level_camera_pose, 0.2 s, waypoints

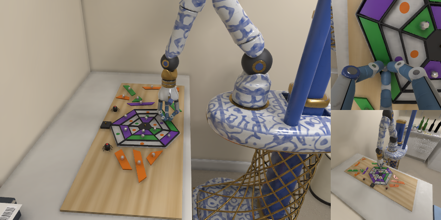R 19 638 1003, -2 100 -9, -90 2 43, 7, tips 0 -13 147, 9 6 147, -10 6 146. Base. Camera 675, 1 51 86, 100 -2 0
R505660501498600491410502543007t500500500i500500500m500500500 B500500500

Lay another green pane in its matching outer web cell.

R505660501498600491410502543000t500501499i497498499m502499499
